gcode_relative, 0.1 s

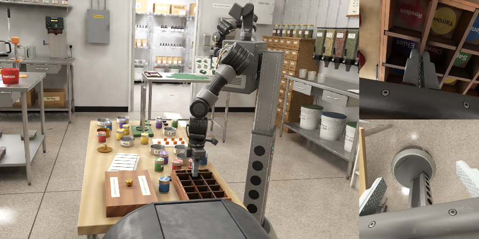R 319 -380 383, 0 0 -100, -48 -88 0, 110. L 56 680 50, 0 0 -100, -59 81 0, 4. Base. Camera -357 1881 625, 37 -89 -26, -92 -40 6

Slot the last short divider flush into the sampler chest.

T2 G91 G1 X0.3 Y-0.7 Z-1.9 A0.0 B0.0 C0.0 S0.0
